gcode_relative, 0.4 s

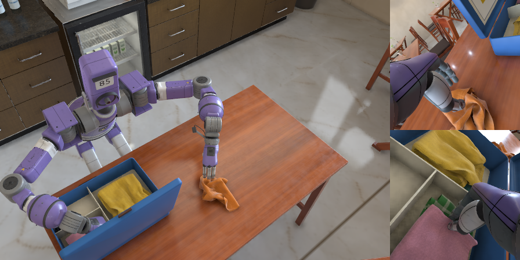R 496 -289 44, 0 -21 -98, 0 98 -21, 0, tips 15 36 125, 21 51 126, 4 50 126, -13 47 122. L 572 244 142, 7 -5 -100, -76 64 -8, 40, tips 15 -19 124, 21 -74 125, 4 -75 125, -13 -75 122. Base. Camera 1219 -365 1486, -50 41 -77, 60 80 3

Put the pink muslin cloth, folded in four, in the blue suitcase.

T1 G91 G1 X0.2 Y3.0 Z-8.1 A-0.6 B0.2 C0.0 S0.0
